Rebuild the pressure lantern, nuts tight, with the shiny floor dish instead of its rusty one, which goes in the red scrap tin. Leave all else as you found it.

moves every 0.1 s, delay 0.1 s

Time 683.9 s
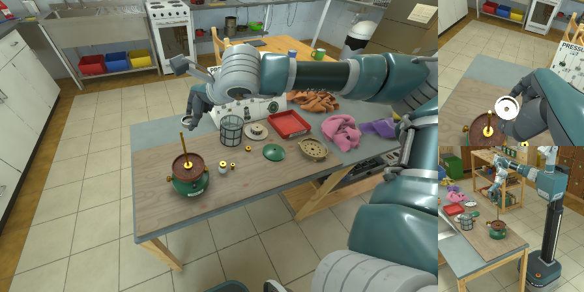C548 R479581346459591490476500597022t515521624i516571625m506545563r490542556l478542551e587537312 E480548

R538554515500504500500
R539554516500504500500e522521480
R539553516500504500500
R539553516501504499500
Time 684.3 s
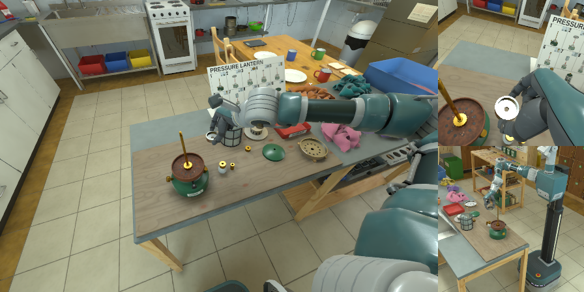C548 R495604353458590492482500598022t515521624i516571625m506545563r490542556l478542551e597548304 E480548

R539554516500504499500
R539553516500504500500
R536550515500504500500
R531547512501504500500
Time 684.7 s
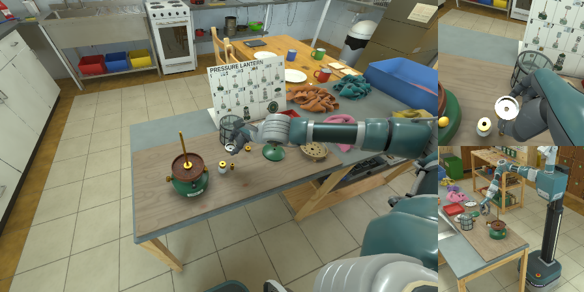C548 R511626360458590494487501599022t515521624i516571625m506545563r490542556l478542551e602555299 E480548

R521542508
R511536504
R504528502
R501522500t503517496i502484496
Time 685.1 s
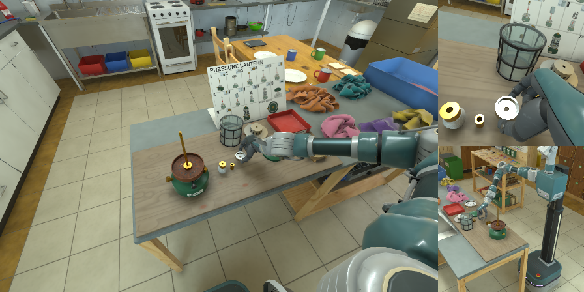C548 R520644364457590496490500600022t515521624i516571625m506545563r490542556l478542551e602560299 E480548

R500515499t501506499i500494499e495503506
R499509498t500499500i500501500e496503504
Rt499499500e498502502
Rt499498500i501502500
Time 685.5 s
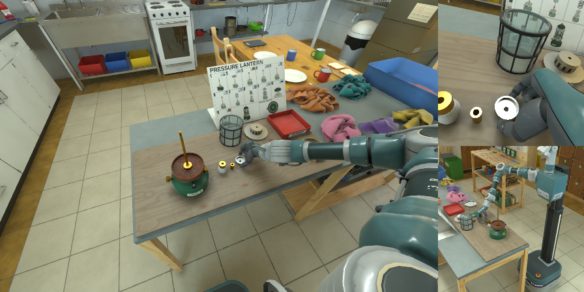C548 R521650365457590496490500600024t516520624i515572625m506545563r490542556l478542551e600562301 E480548

Rt498497500i500502500
Rt498494500i500505500m500500502r500499502l500499501
Rt498491501i499508500m500499506r501497503l501497503
R499498498t498490501i499510500m500498507r500499506l501497506
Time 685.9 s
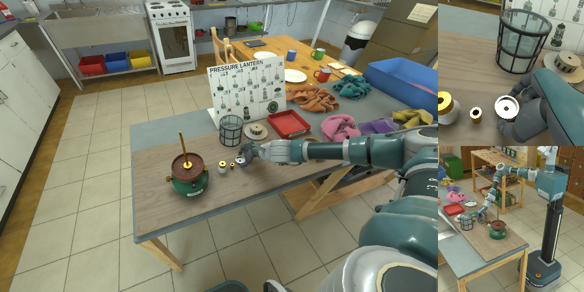C548 R521650365457590496490500600026t516519623i516574625m506545563r490542556l478542551e600562302 E480548

R499487498t498489501i499508500m500499507r500499504l501499504
R496474496t499501500i500496500m500500506r500500507l501500506
R488463493501498500500i500495500
R475461487500494500500t500507500i500495500
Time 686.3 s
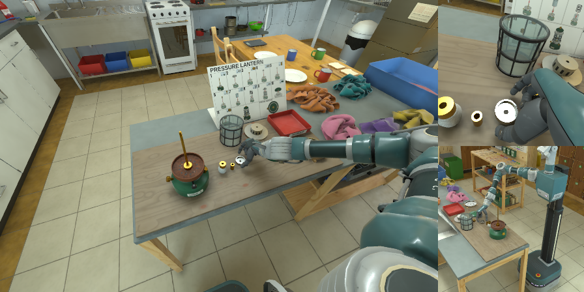C548 R520647365458590496490500600039t515510625i515584625m506543571r490540561l478539556e601560300 E480548

R459464481500490500500t500505500i500495500l500500501
R447467476500487500500t500506500i500493500e487488518
R442469473500485499500t500499500i500499500
R444470474500486499500t500502500i500497500
